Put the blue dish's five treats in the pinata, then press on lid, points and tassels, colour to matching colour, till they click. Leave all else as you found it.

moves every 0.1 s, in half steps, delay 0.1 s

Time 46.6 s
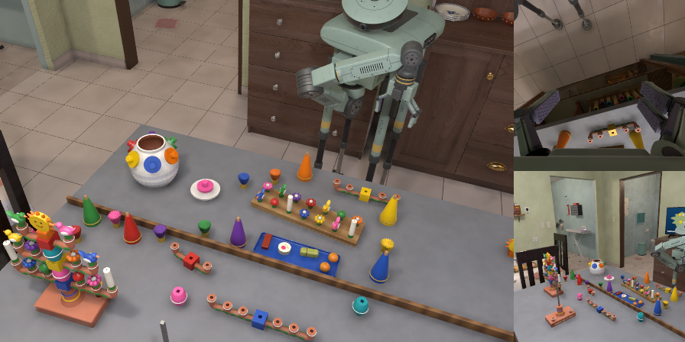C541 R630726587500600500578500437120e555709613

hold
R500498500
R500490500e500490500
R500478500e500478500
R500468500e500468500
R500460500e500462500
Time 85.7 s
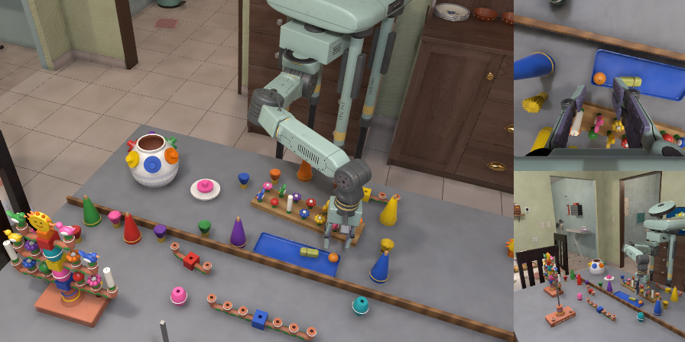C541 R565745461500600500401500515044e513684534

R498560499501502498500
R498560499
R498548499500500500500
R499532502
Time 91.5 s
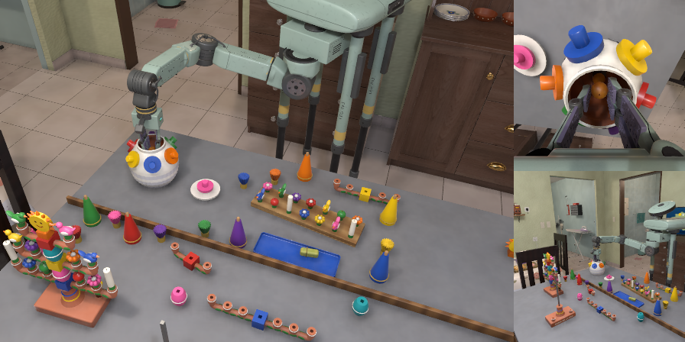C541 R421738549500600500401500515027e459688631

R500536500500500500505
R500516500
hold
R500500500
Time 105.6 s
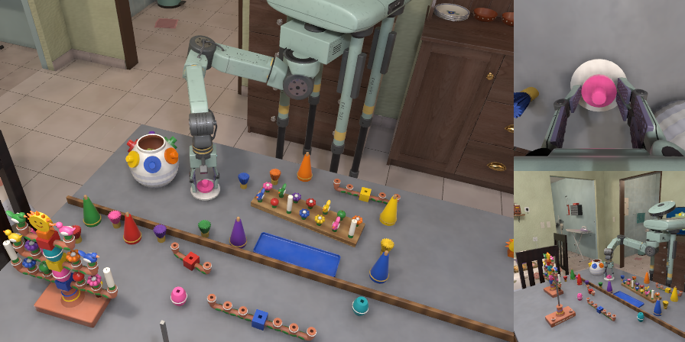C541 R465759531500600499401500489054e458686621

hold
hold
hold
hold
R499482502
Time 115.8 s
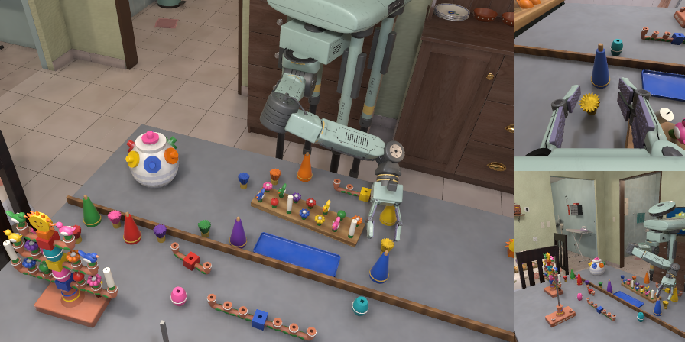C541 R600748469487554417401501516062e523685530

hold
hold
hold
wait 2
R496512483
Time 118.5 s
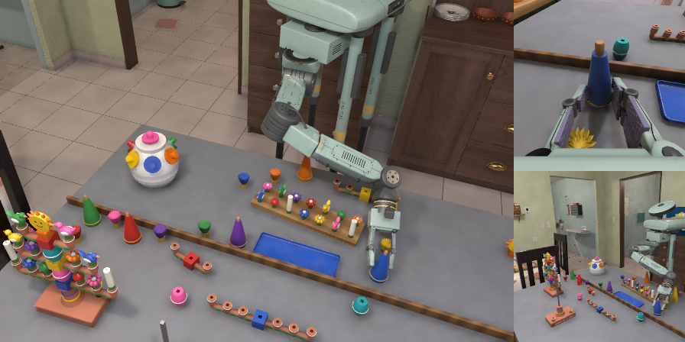C541 R597757453487553416401500515040e524692529

R456430513519496501500
R425436522525496501500e425438543
R398448531528496500500e401460554
R385456534528494500500e390488560
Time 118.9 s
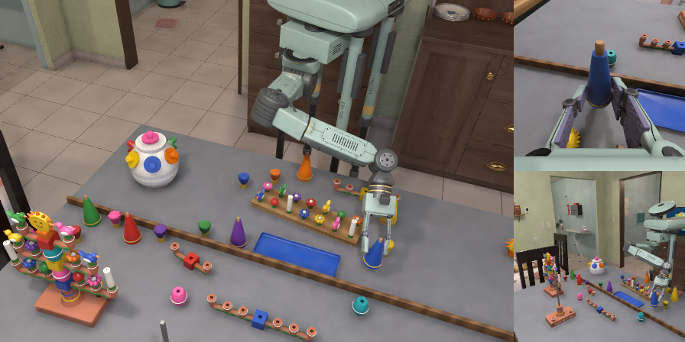C541 R588743456488563423401498513040e514681534

R384464534526494500500
R379464534525496501500
R379464534525496501500
R381466535523496501500
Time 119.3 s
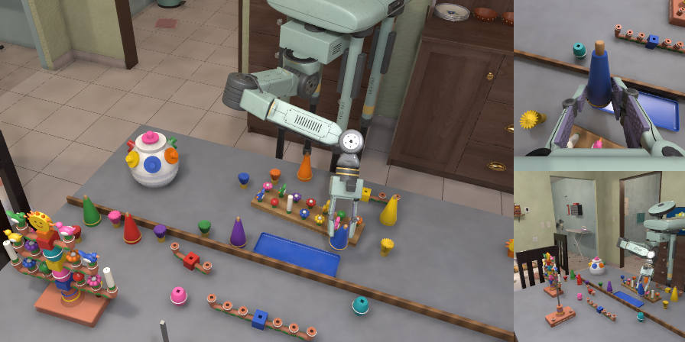C541 R563734463491576436400495509040e492678549

R381470535523496501500
R378472536523494501500
R378472536522494500500
R380474537522496500500
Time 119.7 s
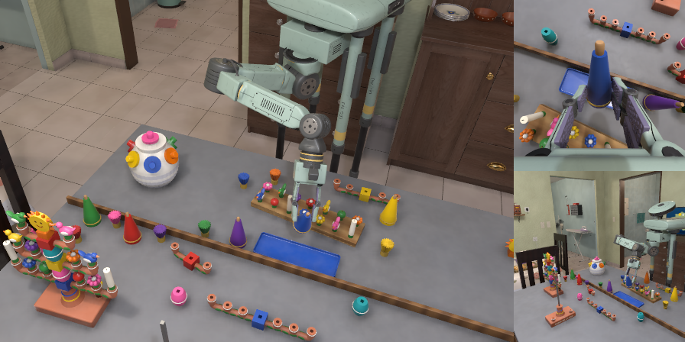C541 R538727471493586450400494504040e477675565

R380476537522496500500
R379478540522494500500
R379482540520494499500
R381484541520496499500
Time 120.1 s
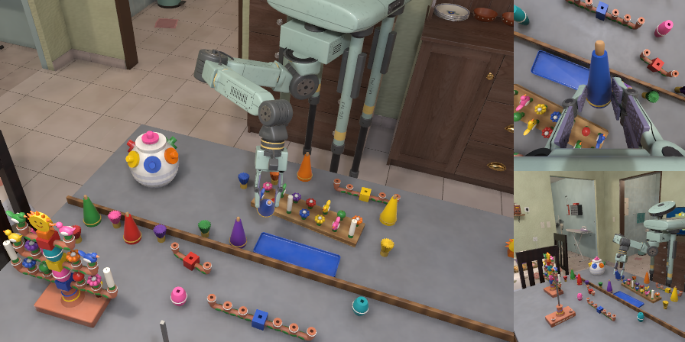C541 R512722479495593463400494499040e469675579

R378486542519496501500
R380488543517494500500
R381492545517494500500
R380496547517494500500
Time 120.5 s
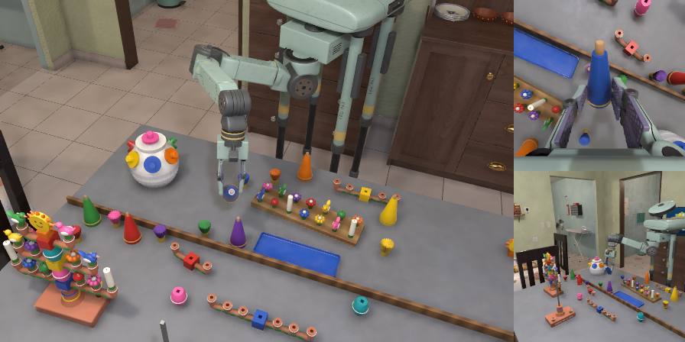C541 R486719488497597475400496494040e465677588

R382500548517494500500
R381504550517494500500
R381508550515494500500
R386510550513494501500
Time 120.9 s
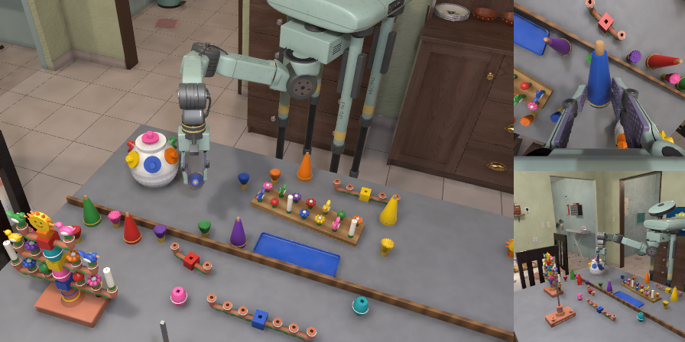C541 R460718498499599488401498489040e462678594

R388512550513494501500
R397514548513496501500
R413516545510496502500
R441520541506496502500
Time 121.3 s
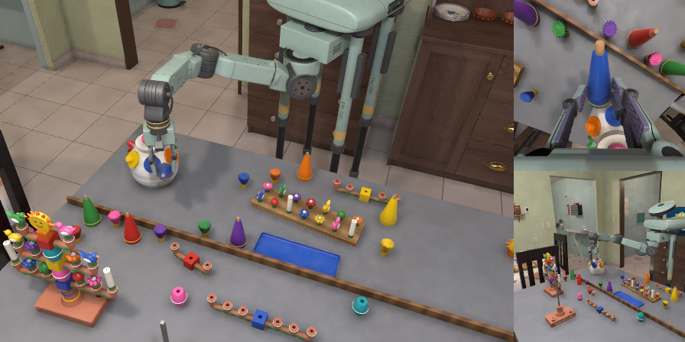C541 R436721509501600497401500484040e461680595

R463520539504498501500
R479518532
R490516524
R497510514
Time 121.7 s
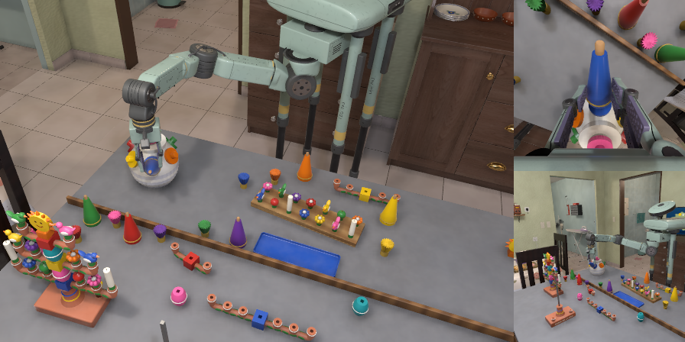C541 R427725518500600500402500483040e460682599

hold
hold
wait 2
R499500502
R500502506
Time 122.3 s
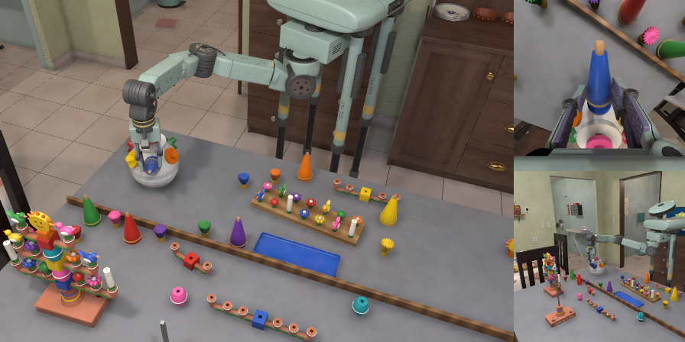C541 R426726519500600500402500483041e460682601

R498504510
R498506510
R499506508
R500504506
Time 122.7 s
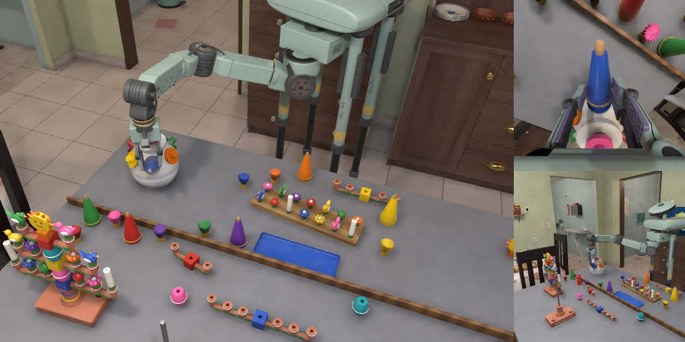C541 R426727521500600500402500483041e459683603

R500502506
R498504506
R497504507
R499506508
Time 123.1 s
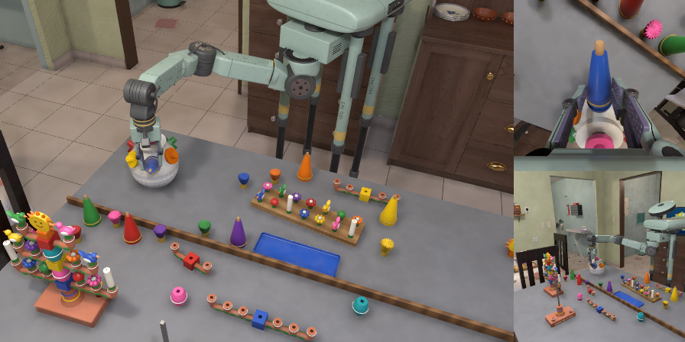C541 R426728522500600500402500483041e459683605

R499506508
R498506510
R498506510
R499504508
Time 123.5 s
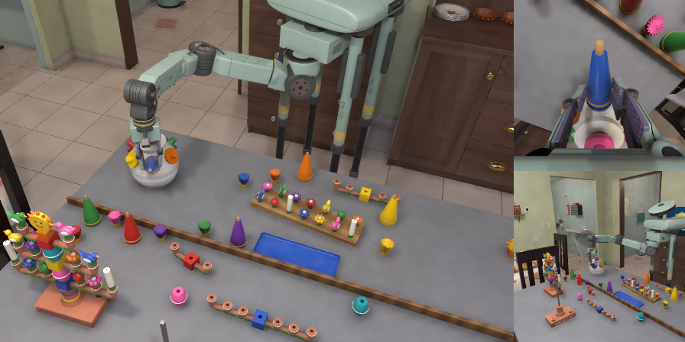C541 R425729524500600500402500483041e459684607

R500504506
R499506508
R498506510
R497508512
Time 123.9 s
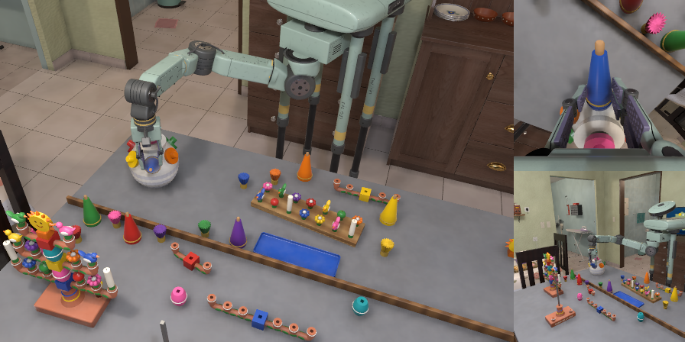C541 R425729525500600499402500482041e458684608

R497510514
R500500500502500501500
hold
hold
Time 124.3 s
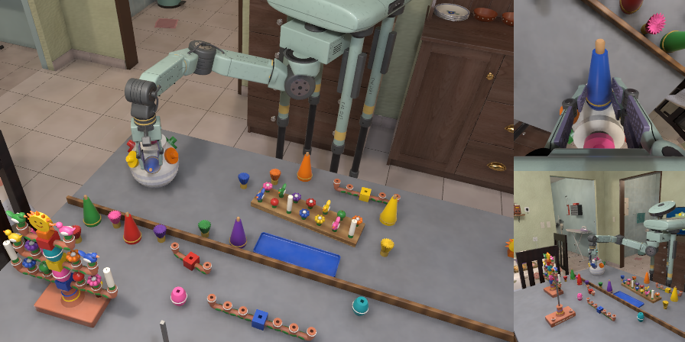C541 R425729525500600499402499482041e458684609

hold
hold
hold
R499498497503502499500
hold
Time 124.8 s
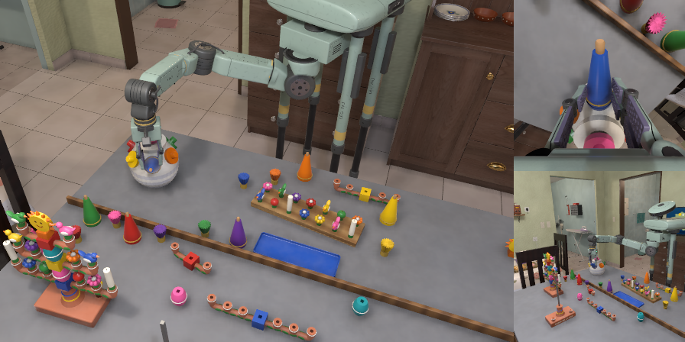C541 R425729525500600499402499482041e458684608

R500498496
hold
hold
R500500500500500500500
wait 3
R501500498500500500513
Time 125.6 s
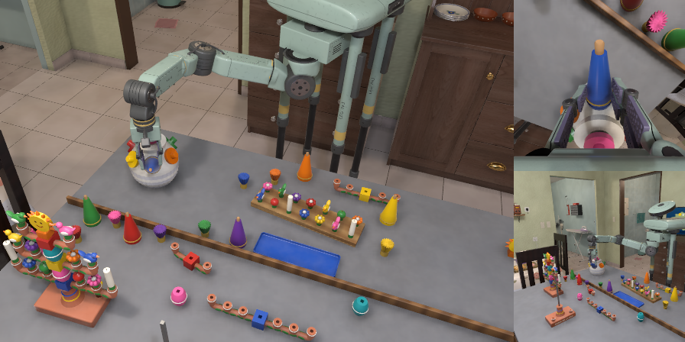C541 R425729525500600501402500483040e458684607

hold
R501498496497500501500
hold
R500500500
